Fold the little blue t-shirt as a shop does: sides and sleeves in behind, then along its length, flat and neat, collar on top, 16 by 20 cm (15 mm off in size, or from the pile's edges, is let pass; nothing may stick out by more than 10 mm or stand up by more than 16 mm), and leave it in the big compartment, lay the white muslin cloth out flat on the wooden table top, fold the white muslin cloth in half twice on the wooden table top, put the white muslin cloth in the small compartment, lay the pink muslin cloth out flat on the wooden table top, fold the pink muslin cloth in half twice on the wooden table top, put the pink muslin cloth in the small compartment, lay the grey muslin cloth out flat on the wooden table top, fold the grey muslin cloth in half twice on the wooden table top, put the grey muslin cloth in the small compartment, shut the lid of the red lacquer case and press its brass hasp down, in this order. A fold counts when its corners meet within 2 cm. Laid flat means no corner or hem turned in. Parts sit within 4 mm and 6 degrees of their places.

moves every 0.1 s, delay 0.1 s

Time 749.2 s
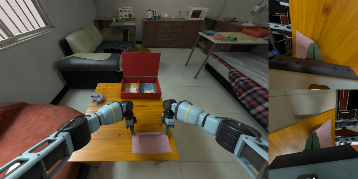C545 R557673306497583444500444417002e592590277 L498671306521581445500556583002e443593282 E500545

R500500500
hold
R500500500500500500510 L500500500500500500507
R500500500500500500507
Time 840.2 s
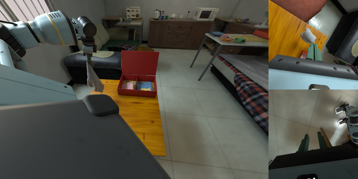C545 R598643224498600505409500458030e595586144 L426577391471594516481478595002e390525325 E550545

L531498474502499488500
L532499474502498488500
L532499474501497489500
L532500475499496491500
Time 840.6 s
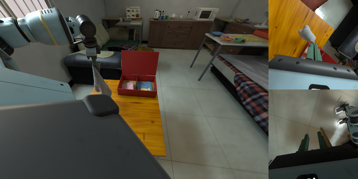C545 R598643224498600505409500458030e595586144 L440576379487597519474478594002e387522321 E550545

L532500476498496492500e501509505
L532501476498496493500
L531501475498496493500
L531501475497495493500
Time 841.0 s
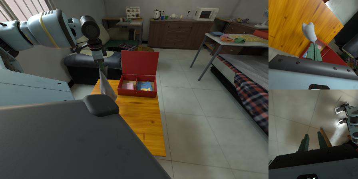C545 R598643224498600505409500458030e595586144 L454577368496599516466484593002e388526323 E550545

L532501476497495493500
L531502478498496493500
L529502479498497494500
L522501483498497495500
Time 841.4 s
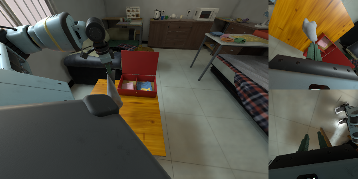C545 R598643224498600505409500458030e595586144 L467577358505599513459491591002e391531328 E550545

L515501489499498496500
L508500495499499498500
hold
hold
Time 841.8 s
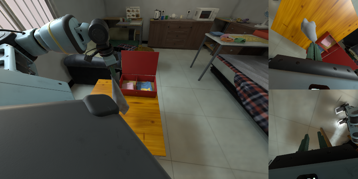C545 R598643224498600505409500458030e595586144 L471577355508599511457493590002e393533330 E550545

hold
hold
L501500500
L502500500 B500500501
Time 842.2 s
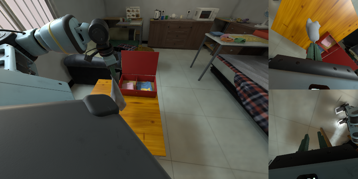C545 R598643224498600505409500458030e595586144 L472577355508599511457493590002e393533330 E550545

L503500500 B500500503
L504500500500501500500 B500500504
L505500500 B500500505
L506500500500501500500 B500500506
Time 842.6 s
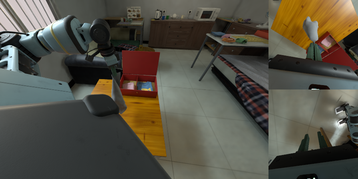C545 R598643224498600505409500458030e595586144 L473577355508599511458493590002e395535332 E550545

L508500500500502500500 B500500507
L509500500 B500500509
L510500500500502500500 B500500510
L511500500 B500500511
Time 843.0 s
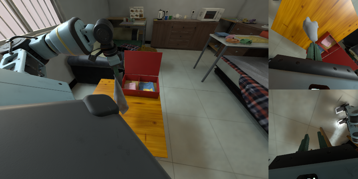C545 R598643224498600505409500458030e595586144 L477577355508599511460493592002e399541336 E550545

L512500500500502500500 B500500511
L513500500500503500500 B500500512
L514500500500503500500 B500500514
L515500499500503500500 B500500515
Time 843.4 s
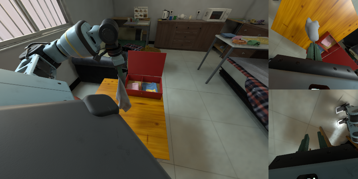C545 R598643224498600505409500458030e595586144 L483577355509599510464494593002e406548340 E550545

L516500499501503500500 B500500516
L517500499500503500500 B500500516
L518500498500503500500 B500500517
L519500498500503500500 B500499518
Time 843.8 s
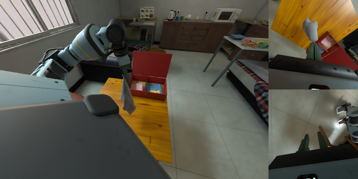C545 R598643224498600505409500458030e595586144 L490577354509599510469493595002e415556344 E550545

L520500498500504499500 B500499519
L521500497500504500500 B500500520
L521500497500504500500 B500500520
L521500497500504500500 B500500521
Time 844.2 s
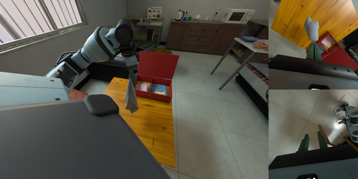C545 R598643224498600505409500458030e595586144 L499577353510599509474494596002e426560347 E550545

L522500495500504500500 B500500522
L522500495500504500500e522502504 B500500522
L523500495500505499500e520498504 B500500523
L523500494500505499500e521499503 B500500523
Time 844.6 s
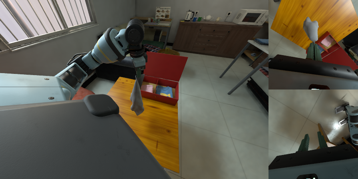C545 R598643224498600505409500458030e595586144 L509577351511599509481494598002e436561349 E550545

L523500493500505500500e524501502 B499500524
L524500493500505500500e522499502 B499500524
L524500493500504499500 B500500524
L524499493500504499500 B500500524
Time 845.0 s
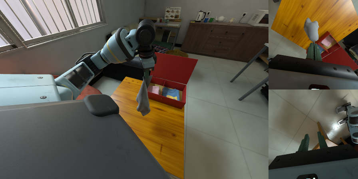C545 R598643224498600505409500458030e595586144 L520577348512599508488494599002e447561350 E550545

L524500492500505500500 B500500525
L523500491500505500500 B500499525
L523500491500505500500 B500499524
L524500490500505500500 B500500524
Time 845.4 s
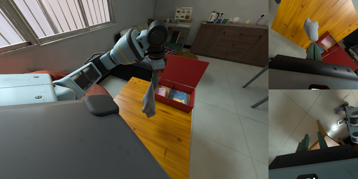C545 R598643224498600505409500458030e595586144 L530577344512599507496494600002e457562349 E550545

L524500490500505500500 B500500525
L523500490500505499500 B500500525
L522500489500505499500 B500500524
L522499489501505500500 B500500524
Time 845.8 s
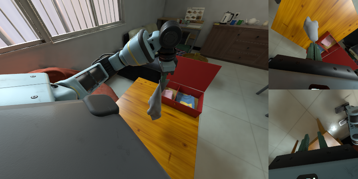C545 R598643224498600505409500458030e595586144 L540577340513599506504494600002e467562347 E550545

L522500489500504500500 B500500524
L522500488500504500500 B500500524
L521500488500505500500 B500500523
L520500488500505500500 B500500523
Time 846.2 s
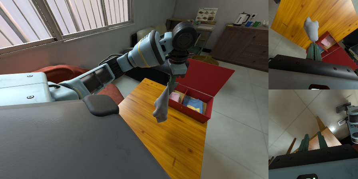C545 R598643224498600505409500458030e595586144 L550577335513599505511493599002e477561345 E550545

L519500488500504500500 B500500522
L518499488500504499500 B500500522
L518500488500504499500 B500500521
L517500488500504500500 B500499520
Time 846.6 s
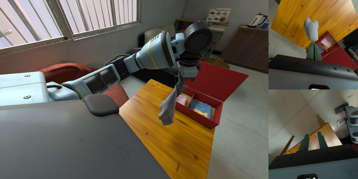C545 R598643224498600505409500458030e595586144 L558577329514599504517493598002e484560341 E550545

L516500489500504500500 B500499519
L516500488500504500500 B500500519
L515500489500503500500e512494494 B500500519
L514500490500503500500 B500500518
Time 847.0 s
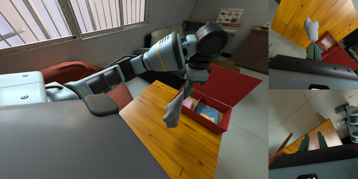C545 R598643224498600505409500458030e595586144 L565577324513599504523493597002e491558338 E550545

L513500489500503500500 B500500516
L513500489500503500500 B500500515
L511499491500503500500 B500500515
L510500491500503500500 B500500514
